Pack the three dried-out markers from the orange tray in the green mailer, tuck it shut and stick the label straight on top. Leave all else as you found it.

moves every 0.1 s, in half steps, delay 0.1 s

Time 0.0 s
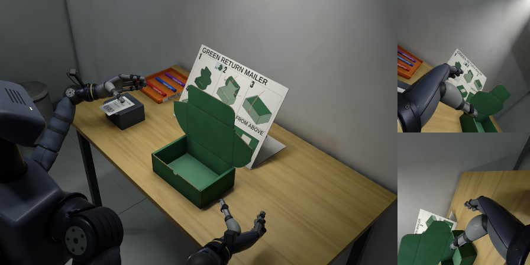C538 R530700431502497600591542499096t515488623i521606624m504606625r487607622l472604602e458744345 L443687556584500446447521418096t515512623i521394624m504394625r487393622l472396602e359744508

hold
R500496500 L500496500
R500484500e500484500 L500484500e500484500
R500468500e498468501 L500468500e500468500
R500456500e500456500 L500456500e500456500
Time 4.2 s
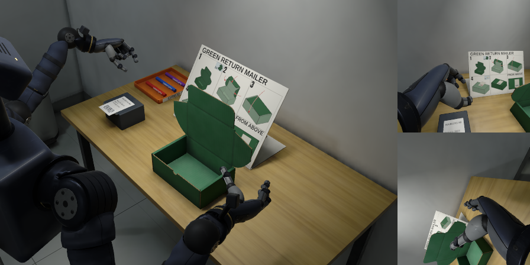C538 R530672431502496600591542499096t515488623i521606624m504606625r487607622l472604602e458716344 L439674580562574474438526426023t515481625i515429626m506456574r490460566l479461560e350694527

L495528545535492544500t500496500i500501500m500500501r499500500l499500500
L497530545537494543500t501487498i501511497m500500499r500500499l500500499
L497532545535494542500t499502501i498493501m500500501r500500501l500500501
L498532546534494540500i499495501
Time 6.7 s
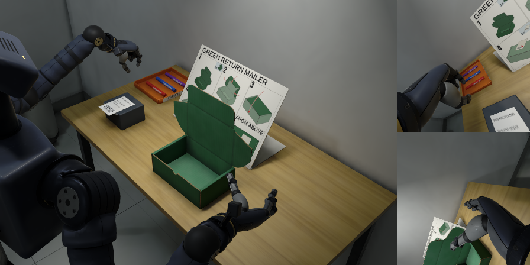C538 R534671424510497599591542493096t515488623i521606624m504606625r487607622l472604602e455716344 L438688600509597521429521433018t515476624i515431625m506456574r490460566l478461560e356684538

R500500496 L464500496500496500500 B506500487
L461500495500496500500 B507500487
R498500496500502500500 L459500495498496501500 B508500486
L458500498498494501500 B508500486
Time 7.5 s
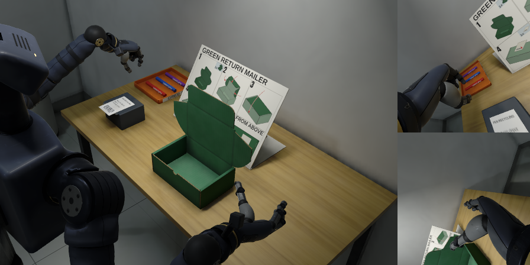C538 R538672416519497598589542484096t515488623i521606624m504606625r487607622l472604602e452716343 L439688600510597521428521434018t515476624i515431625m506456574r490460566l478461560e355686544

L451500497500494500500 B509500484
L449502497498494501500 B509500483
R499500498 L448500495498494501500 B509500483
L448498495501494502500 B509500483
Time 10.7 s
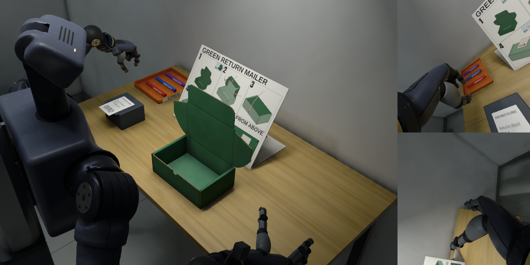C538 R548672393543497590582542462096t515488623i521606624m504606625r487607622l472604602e447716344 L436688601509597521429521432018t515476624i515431625m506456574r490460566l478461560e350688551

hold
R500500500
hold
hold
L511512517503500501500
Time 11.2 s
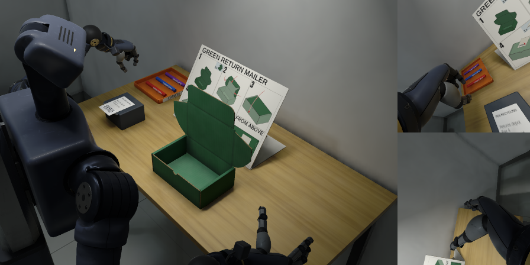C538 R548672394542497590583542463096t515488623i521606624m504606625r487607622l472604602e447716344 L435688601509597521430521432018t515476624i515431625m506456574r490460566l478461560e350688550

L525526535505502502500
L540538555509504505500
L551548570511504506500
L558554578513504505500
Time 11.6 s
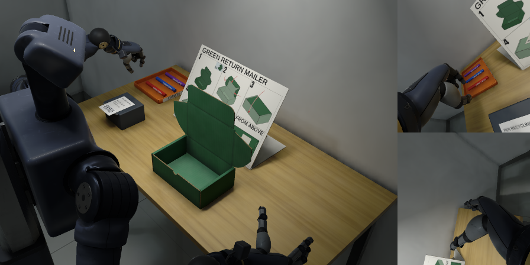C538 R548672394543497590583542463096t515488623i521606624m504606625r487607622l472604602e448716344 L443695612506596526427522435018t515476624i515431625m506456574r490460566l478461560e352682555

L557556580514504507500e551484535
L558554582513502510500e574520528
L563552584514502512500
L569550584512502514500
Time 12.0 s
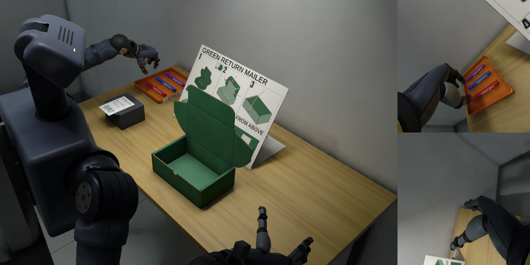C538 R548672394543497590583542463096t515488623i521606624m504606625r487607622l472604602e447716344 L453706627500594533425522438018t515476624i515431625m506456574r490460566l478461560e362681561

L573546582512500519500
L573538578511496521500
L571528572510494524500
L560518557508494525500
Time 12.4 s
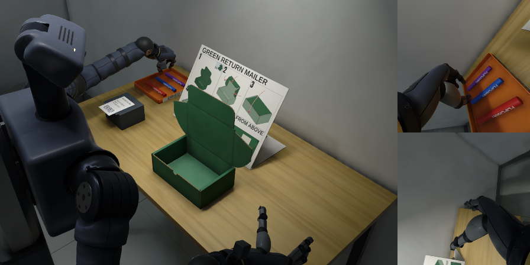C538 R548672394543497590583542463096t515488623i521606624m504606625r487607622l472604602e447716344 L467715645485591539423514438018t515476624i515430625m506456574r490460566l478461560e388688564

L545508540506496519500
L524502521505498511500
hold
hold
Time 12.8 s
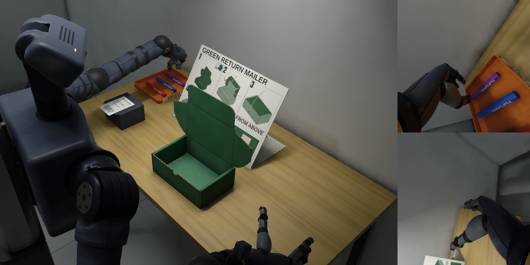C538 R548672394543497590583542463096t515488623i521606624m504606625r487607622l472604602e447716344 L474717653473587541423507436018t515476624i515431625m506456574r490460566l478461560e409684565

hold
L499522503
L494544507
L491556510
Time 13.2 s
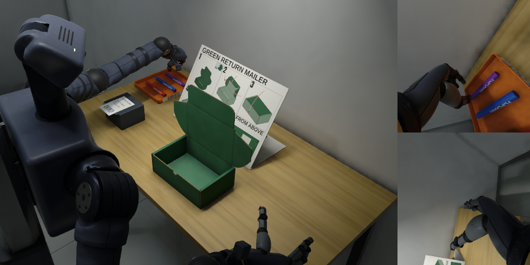C538 R548672394543497590583542463096t515488623i521606624m504606625r487607622l472604602e447716344 L474721653474587541423507436018t515476624i515430625m506456574r490460566l478461560e409685564

L491556510
L496548506
L499534503
L500516500
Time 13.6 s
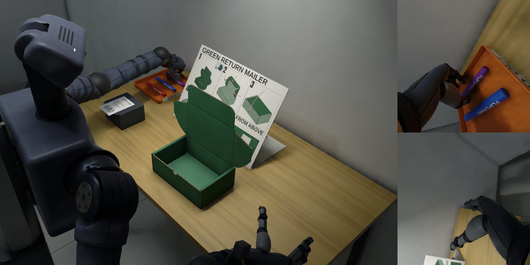C538 R548672394543497590583542463096t515488623i521606624m504606625r487607622l472604602e447716344 L472731655474587541423507436018t514476624i515431625m506456574r490460566l478461560e411687563

L499506498
Lt502496500i500504500
Lt502496500i500505500
Lt502496500i500505500
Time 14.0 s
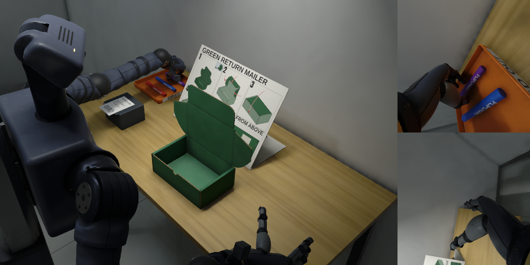C538 R548672394542497590583542463096t515488623i521606624m504606625r487607622l472604602e447716344 L472731655474587542423507436016t513475624i515432625m506456574r490460566l478461560e411687563

Lt502496500i500505500
Lt502496500i500505500
Lt502496500i500505500
Lt502495500i500505500
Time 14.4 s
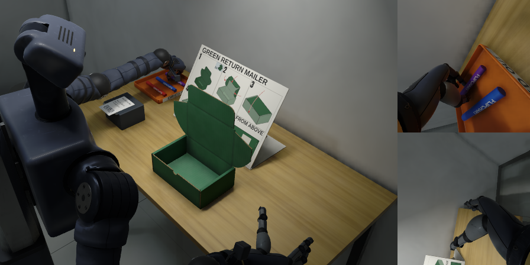C538 R548672394542497590583542463096t515488623i521606624m504606625r487607622l472604602e447716344 L472731655474587542423507436009t513472624i516439626m506456574r490460566l478461560e411687563

Li501505500
Lt502495500i501506500
Lt502497500i500503499
Lt502492498i501508497m500500498r500500498l500500498
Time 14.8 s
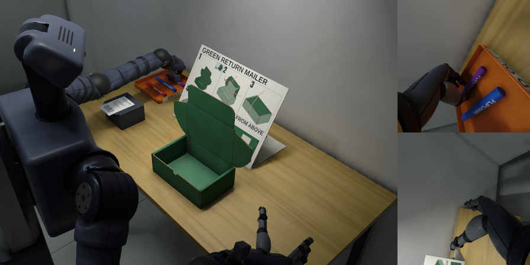C538 R548672394542497590583542463096t515488623i521606624m504606625r487607622l472604602e447716344 L472731655474587542423507436006t513470625i516442626m506456574r490460566l478461560e411687563

Lt503486496i502513495m500500497r500500497l501500497
Lt503485495i502514494m500500497
Lt504484495i503515494m500500497r500500497l501499497
Lm500500497r500500497
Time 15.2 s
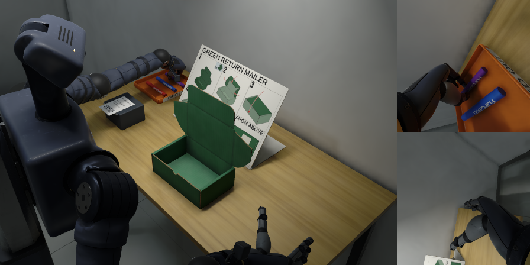C538 R548672394542497590583542463096t515488623i521606624m504606625r487607622l472604602e447716344 L472731655474587542423507436004t513469624i516444625m506456571r490460563l479461557e411687563

Li502514495m500500497r500500497l500500498
Lm500500497r500500497l500500498
L500500500
L500474500m500500497r500499497l500499498
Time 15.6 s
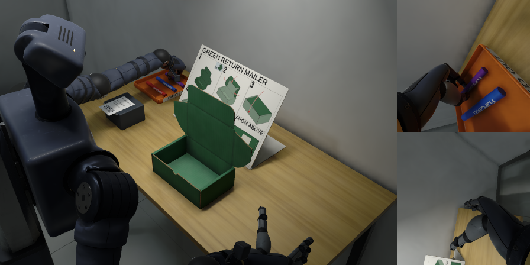C538 R548672394542497590583542463096t515488623i521606624m504606625r487607622l472604602e447716344 L472731655474587542423507436004t513469624i516444625m506456568r490460560l479460554e411687563

L498446496t503487497i502512496m500500497l500499498
L491422469498504501500t502488497i502511496m500500497l500499498
L480420435500506504500t502492498i501506498m500499498r499499499
L468442403499510507500i501507498
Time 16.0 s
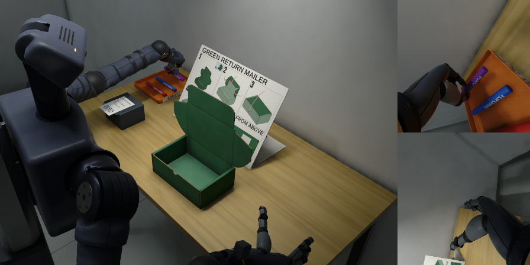C538 R548672394542497590583542463096t515488623i521606624m504606625r487607622l472604602e447716344 L471719650474587542422507438004t514469624i516444626m506456564r490459557l478459552e406686564

L463470383499512507500t502490497i501509497r500498499e399508501
L461484375497512508500t502489497i502511496
L462486373498512510500t501487497i502513496r500499499
L462484373498514510500t501486496i502514495m500500499
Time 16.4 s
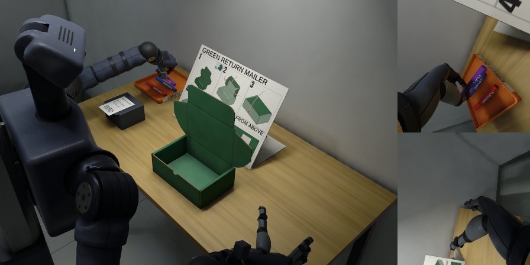C538 R548672394542497590583542463096t515488623i521606624m504606625r487607622l472604602e448716344 L464712626473586544417503445005t514469624i516443626m506455564r490457556l478459551e386688564

L462484371498514510500t502484495i503515494
L460484372496512510500
L461484373495512509500
L465484374497512508500
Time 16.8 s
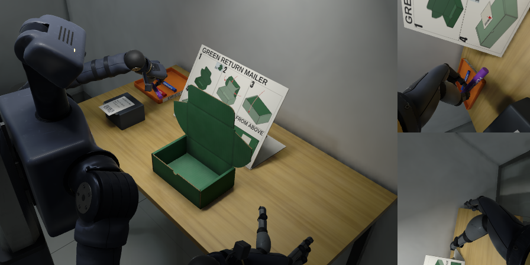C538 R548672394542497590583542463096t515488623i521606624m504606625r487607622l472604602e448716344 L455708599472584547412497453004t514468624i517444626m506455563r490457556l478459551e370684563

L471486371498512510500
L482488369498512510500
L497490367495512509500
L513492369494510507500
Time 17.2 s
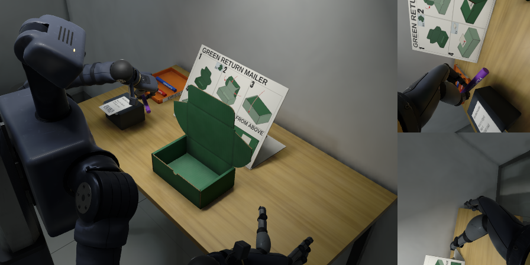C538 R548672394542497590583542463096t515488623i521606624m504606625r487607622l472604602e448716344 L450705571472583549408492462004t514468624i518444626m506455563r490457556l478459551e367682562

L529496376494508507500e617554499
L538498398496506506500e612494521
L537498422496506506500e593436537
L532500435e584418536
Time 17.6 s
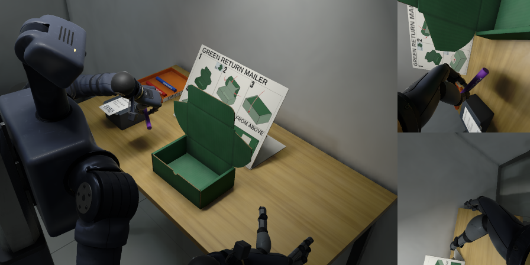C538 R548672394543497590583542463096t515488623i521606624m504606625r487607622l472604602e448716344 L456705547472583548406487468004t514468624i518444626m506455563r490457556l478459551e387689564

L536502431494502502500e596416527
L554504417494504502500e627418508
L571504406493504503500e645430485
L579506398493504505500e651446461
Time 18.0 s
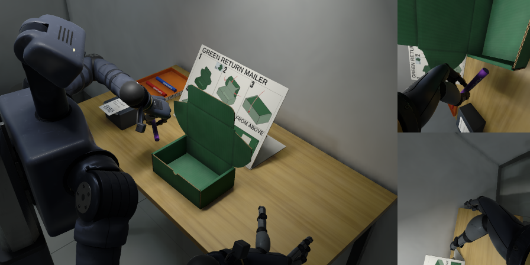C538 R548671394543497590583542463096t515488623i521606624m504606625r487607622l472604602e447716344 L466705531472584547406484471004t514468624i518444626m506455563r490457556l478459551e409672569

L580506395493506503500t504485496e640446446
L579506398494506502500e626432439
L570504408494504502500e608422431
L556502427494502502500e575430441
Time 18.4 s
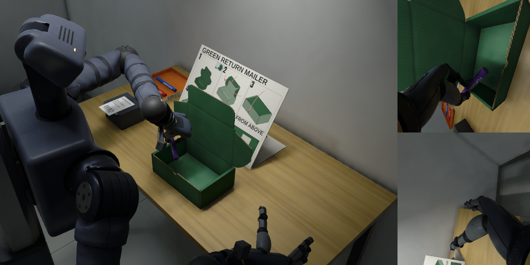C538 R548672394543497590583542463096t515488623i521606624m504606625r487607622l472604602e447715344 L483707509471585545405480475004t514469625i518444626m506455563r490457556l478459551e440659558

L538502450496502500500e547450457
L516500476e521474478
L502500495i501513495
Lt503489497i500509497l500499499
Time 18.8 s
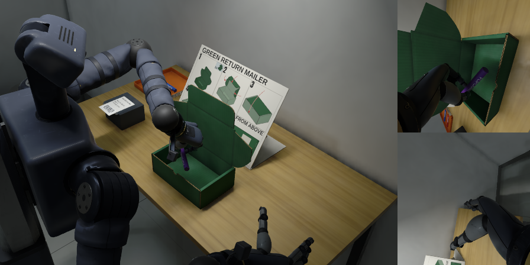C538 R548671394542497590583542463096t515488623i521606624m504606625r487607622l472604602e447715344 L490707500471585543405479476004t515469625i517444626m506455563r490457556l478459551e452648548

Lt502492498i499506498m500500501l500499500
L500506500r500500501l500500501
L500526500m500501502e503494497
L499548503i501507498l501501501e506496493
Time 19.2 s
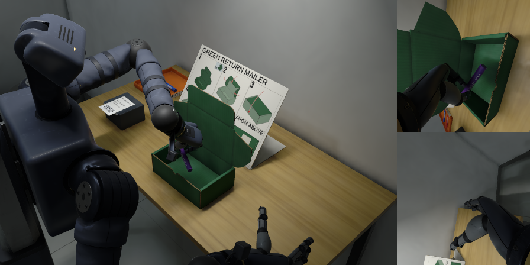C538 R548672394543497590583542463096t515488623i521606624m504606625r487607622l472604602e447715344 L490708500471586543405480477005t515469625i516443626m506455563r490457557l478458551e452648548

L498568505i501508498e505518496
L498576505e504536498
L498566505t500493498r500501501
L497550503
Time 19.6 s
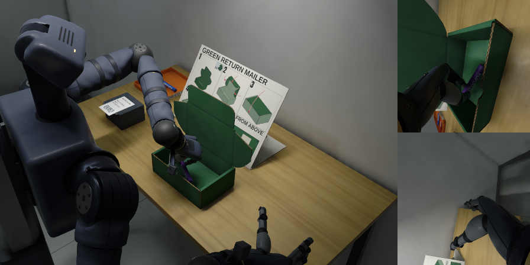C538 R548672394542497590583542463096t515488623i521606624m504606625r487607622l472604602e448716344 L490724501471585543405479477005t515469625i516443626m506456565r490458557l479459552e453653547

L498538501
L500526500t500495499i501505499
L500514500t500499500i500501500
Lt501501500i500499500
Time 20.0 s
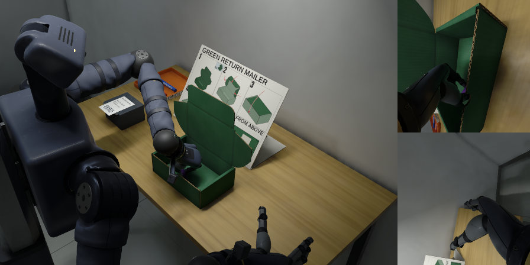C538 R548672394542497590583542463096t515488623i521606624m504606625r487607622l472604602e448716344 L489730501471586543405479477005t515469625i516442626m506456565r490458558l479459552e453657547

L500500500t501502500i500498500
Lt500503500i499496500
Lt500505500i499493500m500500501l500500501
Lt500502500i499493499m500502503r500500503l500501504
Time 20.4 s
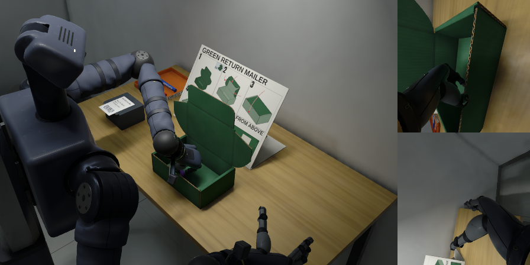C538 R548672394542497590583542463096t515488623i521606624m504606625r487607622l472604602e448716344 L489730501471586543405480477011t515473625i515438626m506456565r490458558l479459552e453657547

Lt500499500i500496499m500502504r500500504l500501503
Lm500502504r500500504l500500503
Lm500500502r500500503l500500503
Lm500500502l500500502
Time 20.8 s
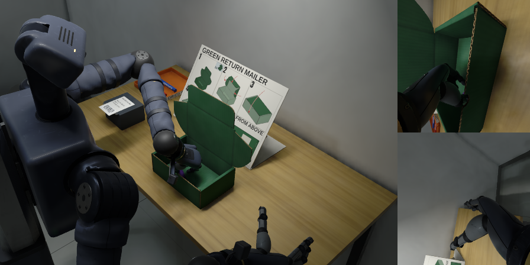C538 R548672394542497590583542463096t515488623i521606624m504606625r487607622l472604602e448716344 L489730501471586543405480477011t515472625i515434626m506458569r490458562l478460556e453657547

Lm500500502r500500502l500500502
Li500501500m500500502
Lm500500502r500501501
Lm500499502r500501501l501501501
L500492500t500501500i500499500
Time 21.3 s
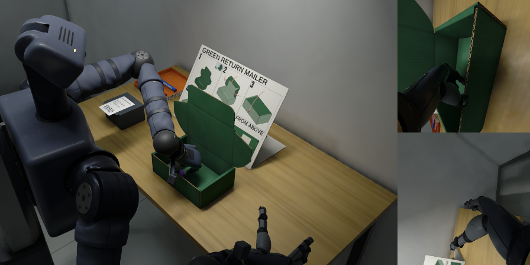C538 R548672394542497590583542463096t515488623i521606624m504606625r487607622l472604602e448716344 L489730501471586543405480477011t515472625i515434626m507458572r490459565l478460559e453657547

L500468500r500501501
L499438503m500499501
L494408507e488440512
L482398520501502502500
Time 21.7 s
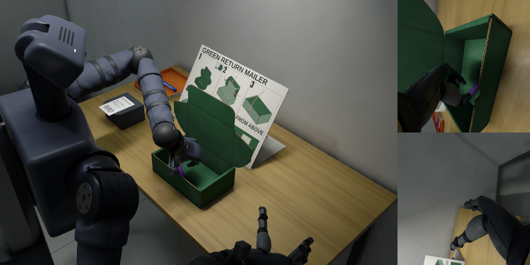C538 R548672394542497590583542463096t515488623i521606624m504606625r487607622l472604602e448716344 L489721501471586543405480477013t515473625i515433626m507457573r490460566l479461559e453654548

L459420552501504502500
L434454581501504502500
L423476597501504502500
L420486600502506504500e366484568
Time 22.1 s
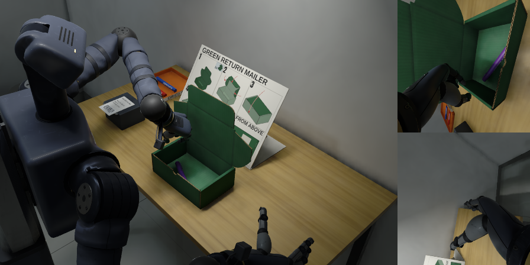C538 R548672394542497591583542463096t515488623i521606624m504606625r487607622l472604602e448716344 L477706517472585544404479480013t515473625i515433626m507457574r490460566l479461559e433642562

L422488599502506504500e348488561
L426488598501504502500e337500546
L430490603501502502500e328514530
L437494610502500499500t500503500i500497500e327520511
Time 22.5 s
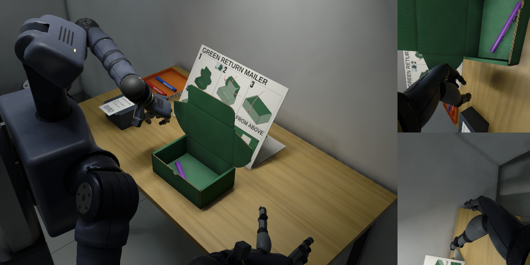C538 R548672394542497591583542463096t515488623i521606624m504606625r487607622l472604602e448716344 L463704535473585546404478483013t515473625i515433626m507457574r490460566l479461559e407641571

L449498617501496497500
L461500620500494496500
L473504624501490493500
L485508625501486491500
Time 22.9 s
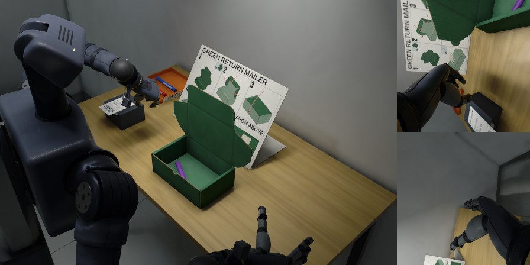C538 R548672394542497591583542463096t515488623i521606624m504606625r487607622l472604602e447716344 L453703561473585545404480480017t515476625i515430626m507457574r490460566l479461559e373646570

L498512626502482488500
L509516626502480488500
L517518625501478487500
L522518625500478485500
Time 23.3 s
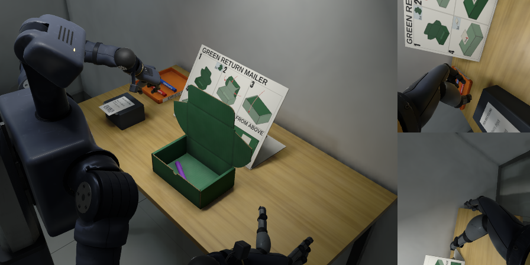C538 R548672394542497590583542463096t515488623i521606624m504606625r487607622l472604602e447716344 L452706588474587542406488467018t515476625i515430626m507457574r490460566l479461559e363650567

L523518625500478485500e530494509
L525520622500476485500e542492513
L525520622500476485500
L525518622500478485500
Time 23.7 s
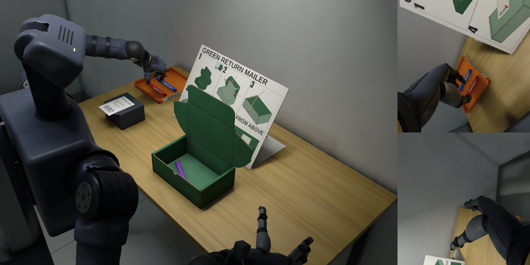C538 R548672394543497590583542463096t515488623i521606624m504606625r487607622l472604602e448716344 L457711618477590536414498449018t515476625i515430626m507457574r490460566l479461559e371649570

L526518619500478485500
L524518609501480487500
L520512585502484488500
L515508557503488492500
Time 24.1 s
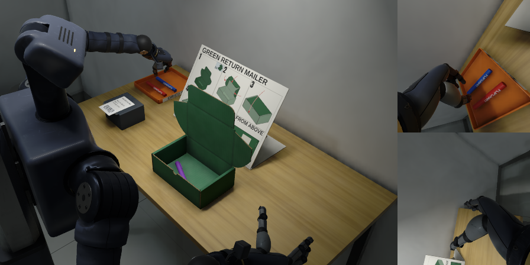C538 R548672394542497590583542463096t515488623i521606624m504606625r487607622l472604602e448716344 L461715641480592532422505437018t515476625i515430626m507457574r490460566l479461559e384651572

L510502524
L506500504
hold
hold
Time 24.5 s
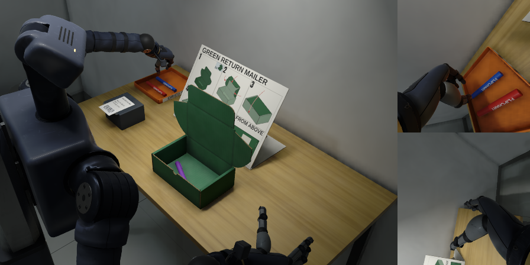C538 R548672394542497590583542463096t515488623i521606624m504606625r487607622l472604602e448716344 L462715644481592533424507436018t515476625i515430626m507457574r490460566l479461559e387651573

hold
hold
L502500499
L502502499
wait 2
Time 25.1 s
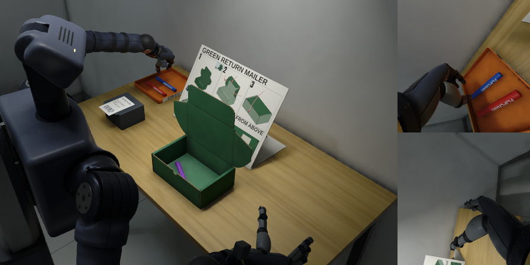C538 R548672394542497590583542463096t515488623i521606624m504606625r487607622l472604602e448716344 L463715644481592533424507436018t515476625i515430626m507457574r490460566l479461559e387652573

hold
L500520500
L500544500e512508502
L500558500
L502558499
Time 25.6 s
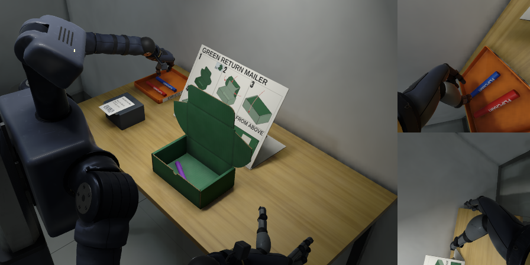C538 R548672394542497590583542463096t515488623i521606624m504606625r487607622l472604602e448716344 L463720644481592533424507436018t515476625i515430626m507457574r490460566l479461559e388653573

L501548497
L500534500
L500516500499502498500
hold
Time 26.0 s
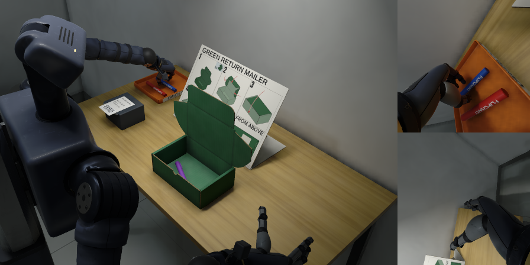C538 R548672394542497590583542463096t515488623i521606624m504606625r487607622l472604602e448716344 L463730644481592533424507436018t515476625i515430626m507457574r490460566l479461559e391656573

L498502501500500500500
L500502500t501494500i500505500
Lt501493500i500506500
L500504500i500506500
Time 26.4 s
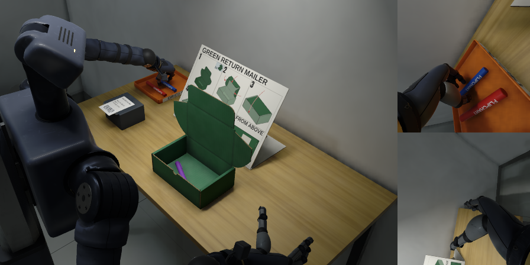C538 R548672394542497590583542463096t515488623i521606624m504606625r487607622l472604602e448716344 L463731644481592533424507436014t515474625i515433626m507457574r490460566l479461559e391657573

Lt500494500i500506500
Lt500494500i500506500
Lt501494500i501506500
Lt501497499i500503499
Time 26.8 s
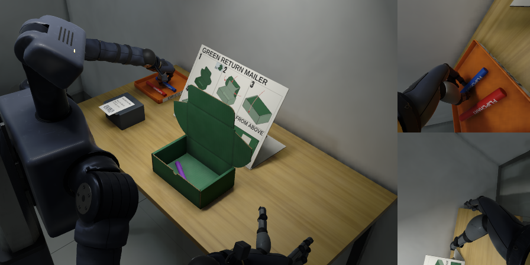C538 R548672394542497590583542463096t515488623i521606624m504606625r487607622l472604602e448716344 L463731644481592533424507436005t514468625i515439626m507457574r490460566l479461559e391657573

Lt502493498i501507498r500500499
Lt502488496i502512496m500500497r500500497l500500497
Lt503484495i503515495
Lm500500497r500500497l501500497
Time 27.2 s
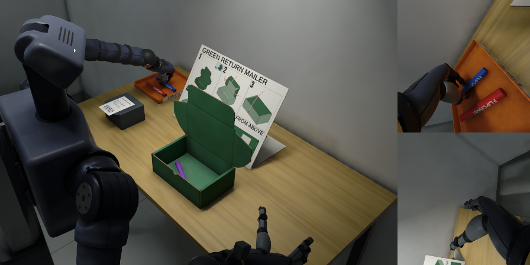C538 R548672394542497590583542463096t515488623i521606624m504606625r487607622l472604602e448716344 L463731644481592533424507436003t514466625i516440626m507457573r490460565l479461559e391657573

Li502516494m500500497r500500497l501499498
Lm500500497r500500497l501499498
Lm500500497r500500497l500500498
Lm500500497r500500497l500500498
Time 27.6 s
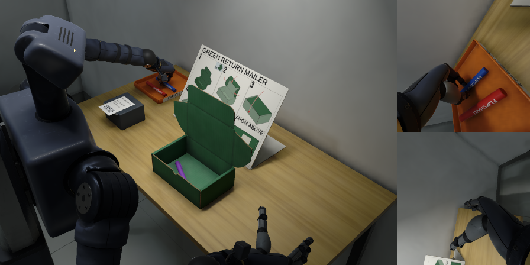C538 R548672394542497590583542463096t515488623i521606624m504606625r487607622l472604602e448716344 L463731644481592533424507436002t514466624i516441626m507456569r490460561l479460555e391657573

L500496500
L500474500t503485495m500500497r500499498l500499498
L498444496t502487496i502513496m500500497
L495422472498500501500t501491497i501509497l500499498
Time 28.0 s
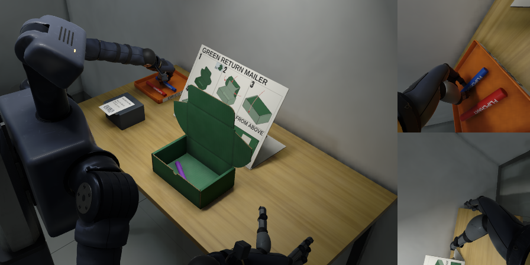C538 R548672394542497590583542463096t515488623i521606624m504606625r487607622l472604602e448716344 L463727644481592533423507436002t514466624i516441626m507456565r490460558l479459552e389655573

L489416442495500504500t501493498i501507498m500499499r499498499l500499499e450464495
L482436410492502508500t501492498i501509497e442468491
L477464388490502508500t502490497i502510497
L475478378490500508500t502488497i502511497
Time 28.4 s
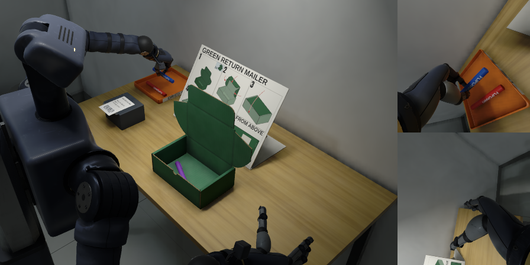C538 R548672394542497590583542463096t515488623i521606624m504606625r487607622l472604602e447716344 L461713633479593531423504436004t514467625i516441626m507455564r490458557l478458551e380649572

L477478377490500506500t502487496i502512496r500499499
L477478377489500509500t502486496i502514495m500500499
L477478375489500509500t502485495i502516494
L477478375489502509500
